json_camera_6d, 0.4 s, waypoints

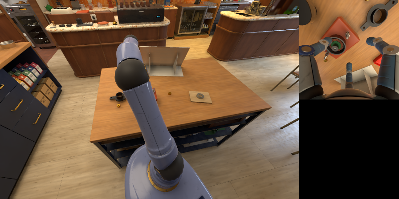R -94 -116 736, -1 67 75, -40 -68 61, 93, tips 0 -55 147, 47 27 146, -47 27 146. Base. Head -30 48. Camera 645, 0 -67 -74
{"arm": {"position": [-0.094, -0.116, 0.736], "rotation": [-0.915, 0.297, -0.274, -0.404, -0.683, 0.608], "gripper": 0.093, "thumb": [0.000, -0.055, 0.147], "index": [0.047, 0.027, 0.146], "middle": [-0.047, 0.027, 0.146]}, "base": [0.000, 0.000, 0.000], "head": [-0.528, 0.835]}

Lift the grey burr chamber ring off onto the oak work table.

{"arm": {"position": [-0.034, -0.093, 0.750], "rotation": [-0.992, 0.093, -0.089, -0.129, -0.738, 0.662], "gripper": 0.093, "thumb": [0.000, -0.055, 0.147], "index": [0.047, 0.028, 0.146], "middle": [-0.047, 0.027, 0.146]}, "base": [0.000, 0.000, 0.000], "head": [-0.528, 0.835]}
